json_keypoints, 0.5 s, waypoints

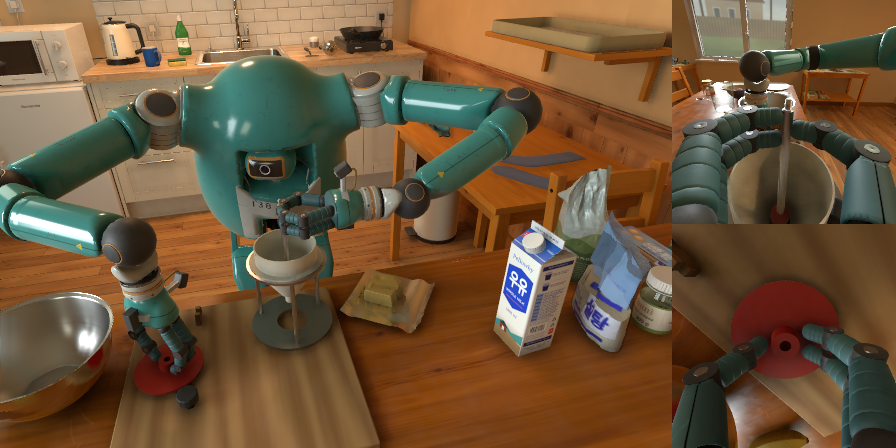R 485 -242 41, 0 1 -100, 56 83 1, 33, tips 0 -25 145, 12 26 146, -12 26 146. L 420 -27 254, -3 -100 -1, -100 3 -1, 4, tips 0 13 129, 12 -8 130, -12 -8 130. Base. Camera 1075 -58 609, -85 17 -50, 21 98 -3
{"right": {"points": [484.8, -242.9, 161.3, 470.1, -264.3, 41.2, 500.2, -220.2, 41.5], "thumb": [0.0, -24.6, 145.3], "index": [11.5, 25.8, 146.2], "middle": [-11.5, 26.1, 146.2]}, "left": {"points": [424.1, 92.9, 255.6, 408.5, -26.7, 253.9, 432.5, -27.4, 254.1], "thumb": [0.0, 13.2, 129.1], "index": [11.5, -7.8, 130.3], "middle": [-11.5, -7.9, 130.0]}, "base": [0.0, 0.0, 0.000]}

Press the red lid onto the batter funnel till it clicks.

{"right": {"points": [485.1, -243.1, 161.4, 474.6, -258.5, 41.3, 496.5, -226.3, 41.6], "thumb": [0.0, -18.3, 145.3], "index": [11.5, 18.4, 146.2], "middle": [-11.5, 18.6, 146.2]}, "left": {"points": [424.3, 93.2, 236.2, 411.4, -26.5, 234.5, 431.4, -27.0, 234.6], "thumb": [0.0, 1.8, 122.5], "index": [11.5, 1.4, 125.2], "middle": [-11.5, 2.7, 123.4]}, "base": [0.0, 0.1, 0.000]}
